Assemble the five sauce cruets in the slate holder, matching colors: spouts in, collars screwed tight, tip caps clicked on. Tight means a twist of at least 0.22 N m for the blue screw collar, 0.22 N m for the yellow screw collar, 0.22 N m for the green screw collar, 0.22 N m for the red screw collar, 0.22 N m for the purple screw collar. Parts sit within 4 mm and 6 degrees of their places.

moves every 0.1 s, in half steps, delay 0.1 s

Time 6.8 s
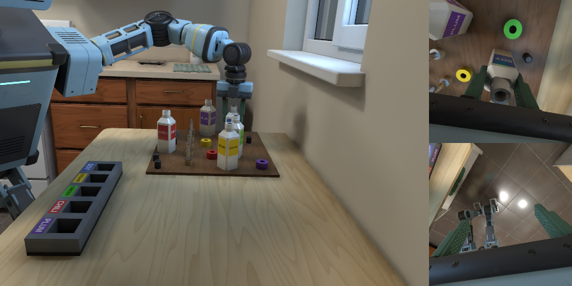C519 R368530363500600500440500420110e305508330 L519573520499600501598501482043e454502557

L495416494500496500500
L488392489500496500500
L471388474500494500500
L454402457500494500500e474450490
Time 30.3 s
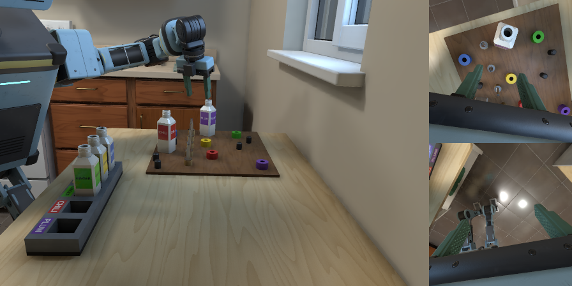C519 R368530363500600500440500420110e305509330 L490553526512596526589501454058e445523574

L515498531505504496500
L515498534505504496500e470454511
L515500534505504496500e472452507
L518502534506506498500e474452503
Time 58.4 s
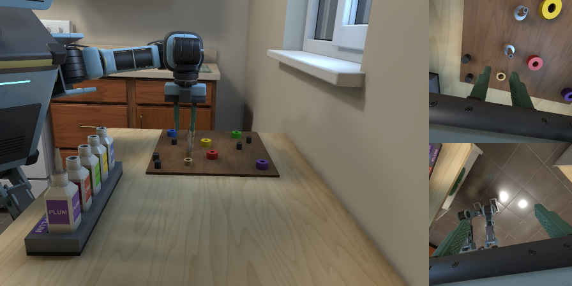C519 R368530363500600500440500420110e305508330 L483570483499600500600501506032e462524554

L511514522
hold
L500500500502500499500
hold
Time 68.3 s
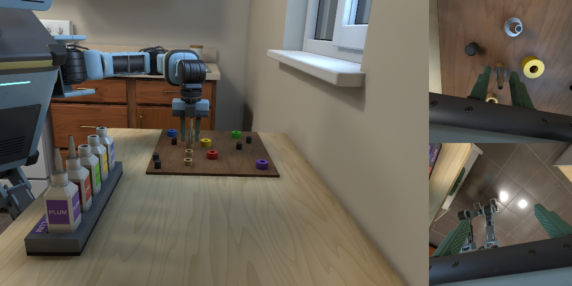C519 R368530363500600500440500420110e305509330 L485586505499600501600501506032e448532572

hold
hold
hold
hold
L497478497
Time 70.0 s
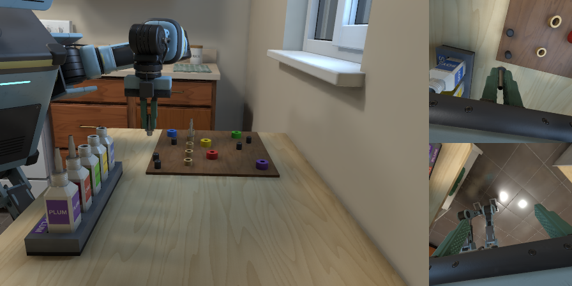C519 R368530363500600500440500420110e305508330 L461563459499600501600500506010e470514532

L445464395e501458388
L446466394e492464387
L448468395
L449470400
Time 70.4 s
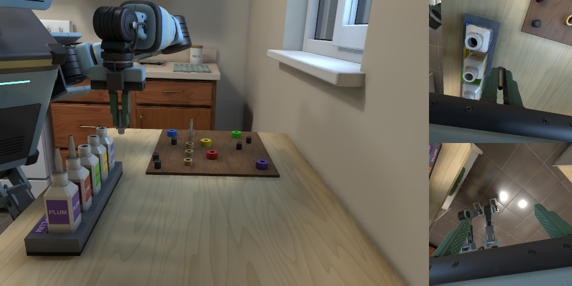C519 R368530363500600500440500420110e305508330 L450555437499600501600501506010e470505507

L451476406
L463498430e477490428
L480516457e487500459
L493514482e497504487
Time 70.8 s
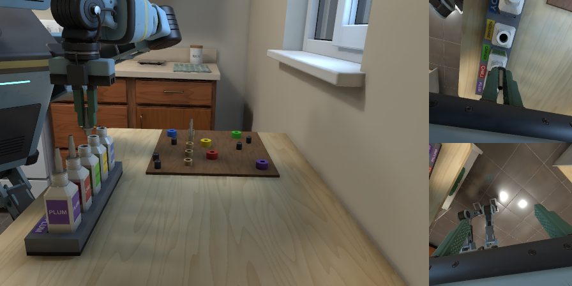C519 R368530363500600500440500420110e305508330 L438550414499600502600501506010e465501486

L499506496
hold
hold
L501508502
L503516503
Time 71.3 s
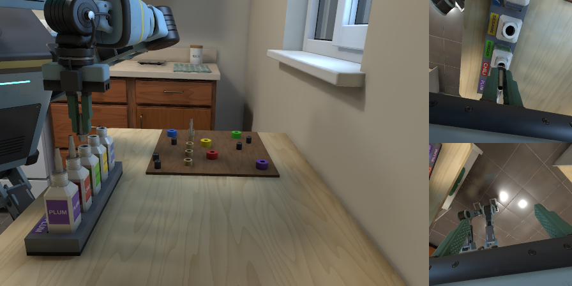C519 R368530363500600500440500420110e305508330 L437552412499600501600501506010e464501483

L503520500
L503520500
L500520500
L500518500
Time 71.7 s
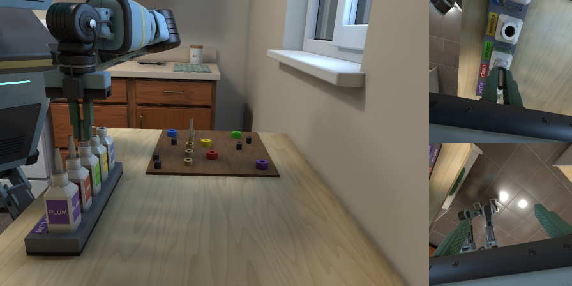C519 R368530363500600500440500420110e305508330 L437556412499600501600501506010e465504484

L500510500
hold
hold
L500502500500500500514
hold
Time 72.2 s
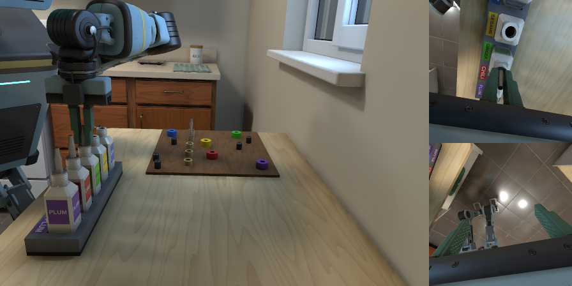C519 R368530363500600500440500420110e305508330 L437558412499600501600501506010e466505483

hold
hold
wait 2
L500478500
L502454506
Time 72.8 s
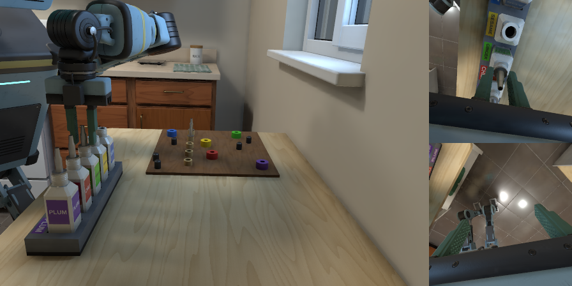C519 R368530363500600500440500420110e305508330 L437558412499600501600501506024e466505483

L514444533e501472536
L528452565e510476569
L538482593e521498594
L544512607500500500508e525520609
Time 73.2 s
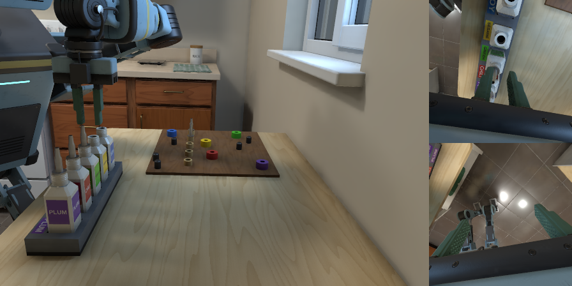C519 R368530362500600500440500420110e305508330 L439549417500600501600500506024e466500491

L547526611e521532620
L549528613e509532622
L547528614
L546526612
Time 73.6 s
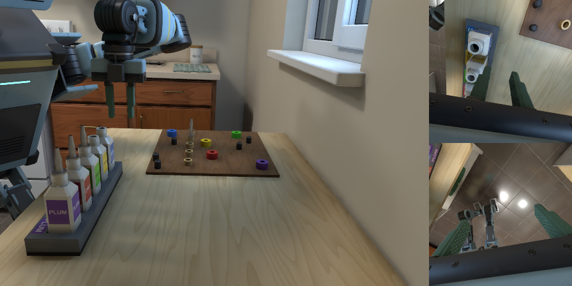C519 R368530363500600500440500420110e305508330 L449551440500600500600500506032e470506517

L546526612
L546526612
L547528614e457538611
L547528614
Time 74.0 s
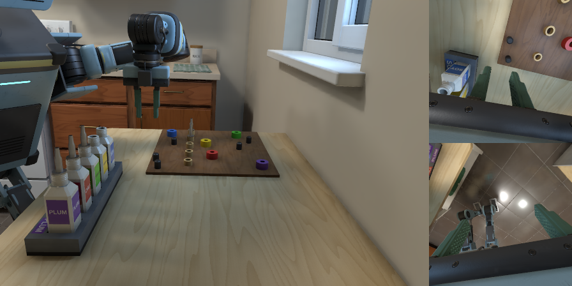C519 R368530363500600500440500420110e305508330 L461558468499600500600501506032e466516543

L546526612
L546526612
L549526613
L549528613
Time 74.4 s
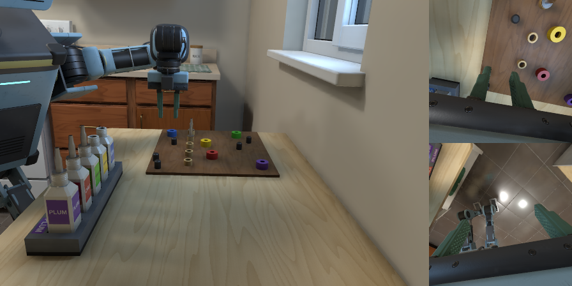C519 R368530363500600500440500420110e305508330 L471564492499600500600501506032e454525565

L547528611
L544528604
L534526579
L521524550e474516516
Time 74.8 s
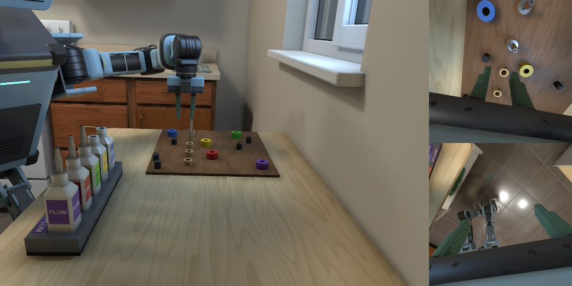C519 R368530363500600500440500420110e305508330 L481570516499600500600501506032e440532578

L511514522
L505504506502500499500
hold
hold
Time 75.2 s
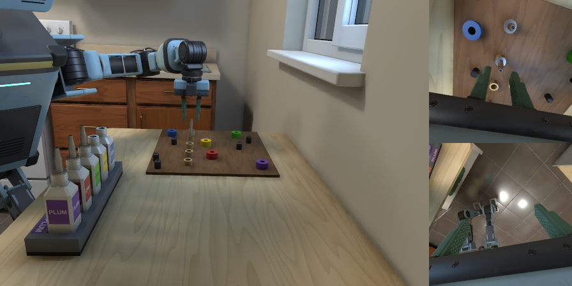C519 R368530363500600500440500420110e305509330 L484573523499600500600501506032e436535581

hold
hold
L500508500
L500520500
L500538500
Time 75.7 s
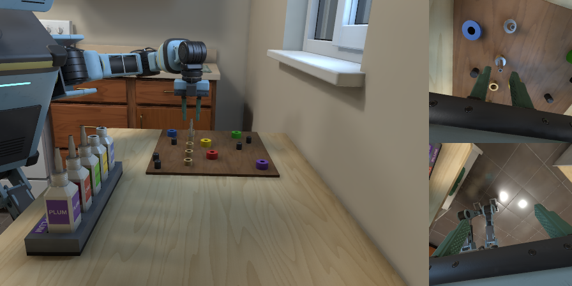C519 R368530363500600500440500420110e305509330 L484574523499600500600501506032e436535581

L500550500
L500548500
L500538500
L500520500
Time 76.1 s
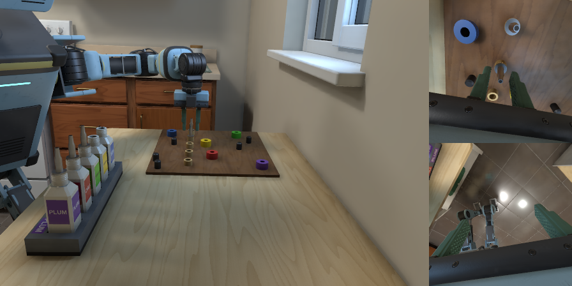C519 R368530363500600500440500420110e305509330 L484583523499600501600501506032e435535581

L500508500
hold
L500500500500500500468
hold
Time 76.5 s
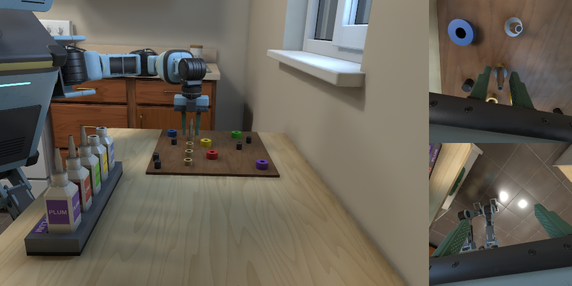C519 R368530363500600500440500420110e305509330 L484586523499600500600501506032e435535582

hold
hold
hold
hold
L499476498
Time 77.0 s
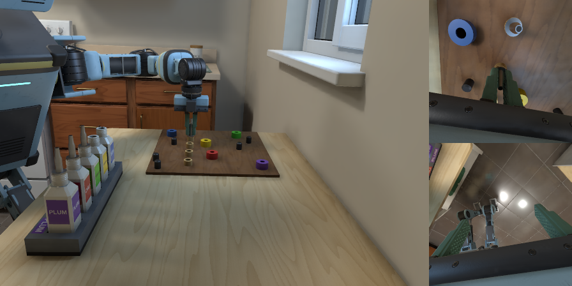C519 R368530363500600500440500420110e305509330 L484586523499600500600501506010e435535582

L496452493
L483436467
L470430439
L457440413
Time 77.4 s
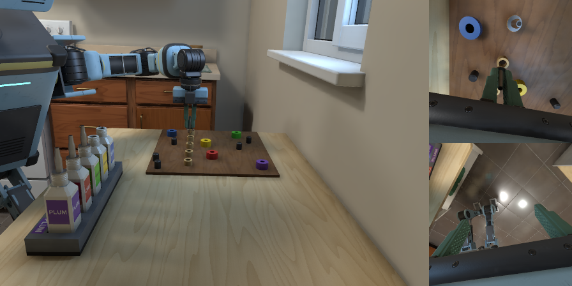C519 R368530363500600500440500420110e305509330 L482577520499600500600501506010e437534580

L449458397
L447468391e564466439
Re496494501 L445472390e566456433
L445472390e565450421
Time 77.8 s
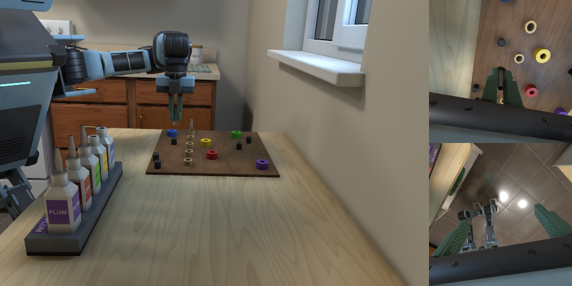C519 R368530363500600500440500420110e305508330 L472566499500600501600500506010e450529570

L444470391
L445470390
L445470390
L445470390e539448387
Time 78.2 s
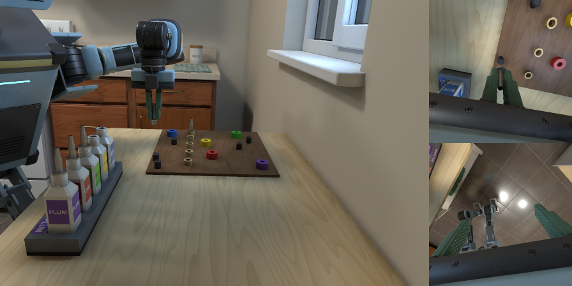C519 R368530363500600500440500420110e305508330 L460560475500600501600500506010e463518550

L445470390e527444382
L445470390
L445472390
L445474392e497462380
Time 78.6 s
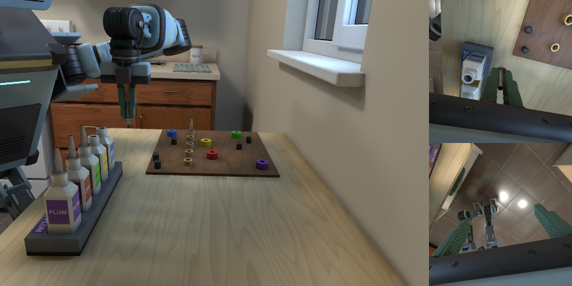C519 R368530363500600500440500420110e305508330 L448553452500600502600500506010e470507524

L450482401498500501500e488468391
L463500427e489484421
L479518455
L492516481
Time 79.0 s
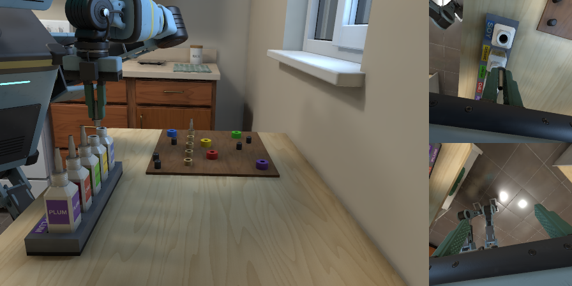C519 R367530362500600500440500420110e305508330 L437550431499600502600501506010e468501501

hold
L500500500
hold
L502502499
L503508500
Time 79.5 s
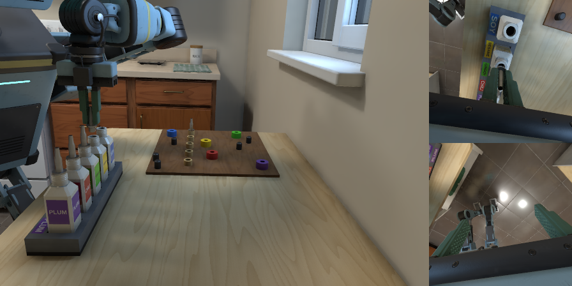C519 R368530363500600500440500420110e305508330 L436552429499600501600501506010e468501498

L503514500
L500518500
L500520500
L500520500
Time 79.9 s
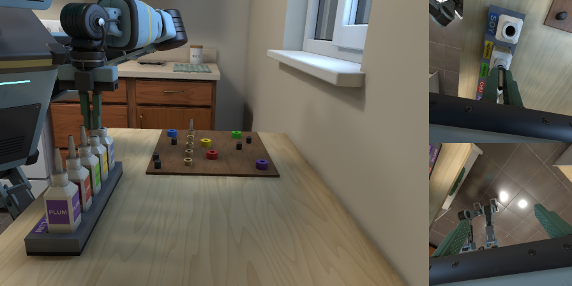C519 R368530363500600500440500420110e305508330 L436554428499600501600501506010e469503498

L500518500
hold
hold
L500502500500500500514
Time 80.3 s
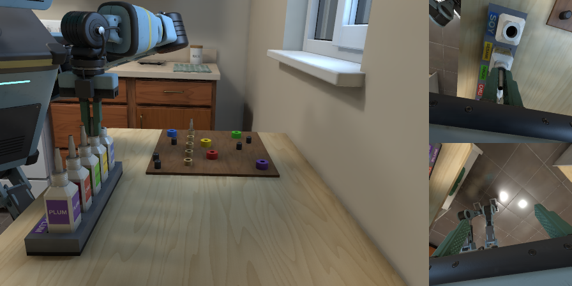C519 R368530363500600500440500420110e305508330 L436558428499600501600501506010e469504498

hold
hold
hold
hold
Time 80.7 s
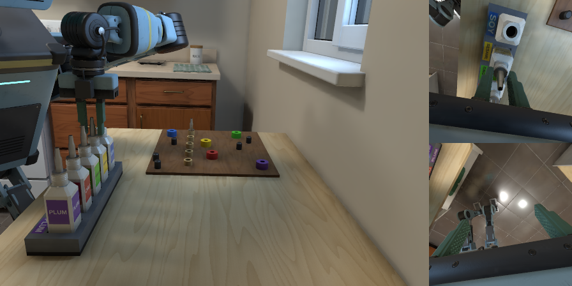C519 R368530363500600500440500420110e305508330 L436558428499600501600501506024e469504498

hold
L500476500
L502454506
L514446533e496476539
L528452565e501486574
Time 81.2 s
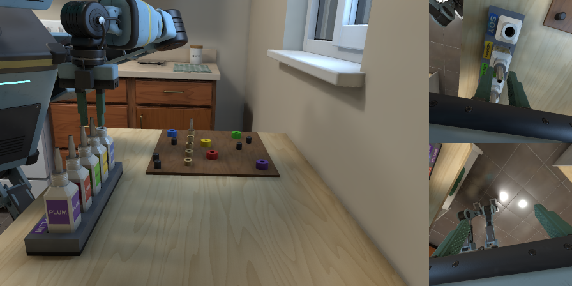C519 R368530363500600500440500420110e305508330 L436553429499600501600501506024e469502499

L539480592e506508601
L546510610500500500508e505530620
L547526614e498540626
L547528614e486546625
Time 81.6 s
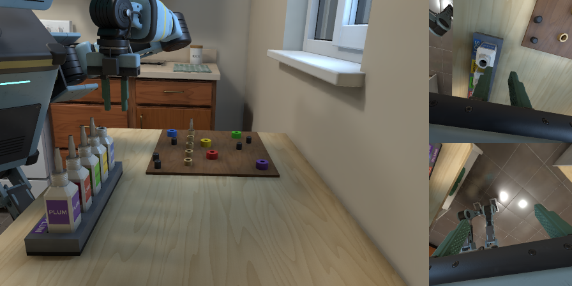C519 R368530363500600500440500420110e305508330 L446549450499600500600501506032e470504519

L547528614e475550624
L547528617e463554621
L548528616e452554612
L548528616e441554608
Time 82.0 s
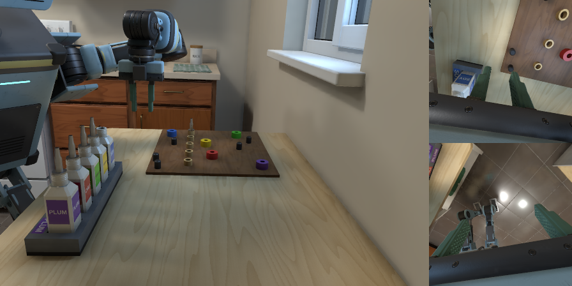C519 R368530363500600500440500420110e305508330 L456556475499600500600501506032e464515547

L547526614
L547526614
L548526616
L548526616
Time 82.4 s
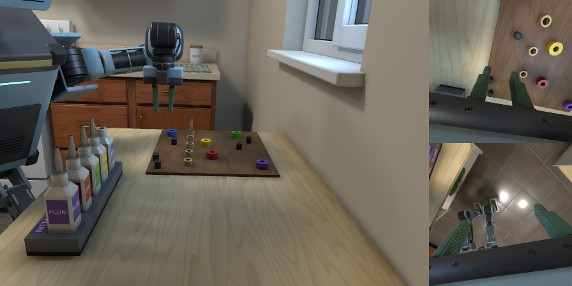C519 R368530363500600500440500420110e305508330 L466561500499600500600501506032e450527570

L548528616
L550528614
L549526613
L545526605503500497500
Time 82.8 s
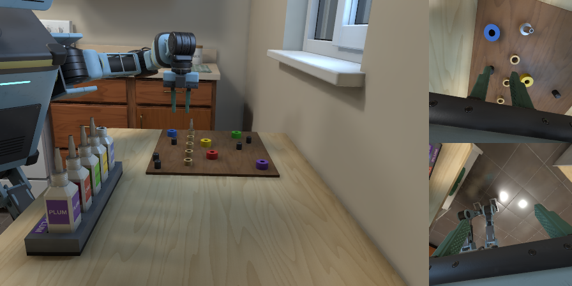C519 R368530363500600500440500420110e305508330 L476568525498600500600502506032e434535582

L536526582
L525524552
L513516525
hold
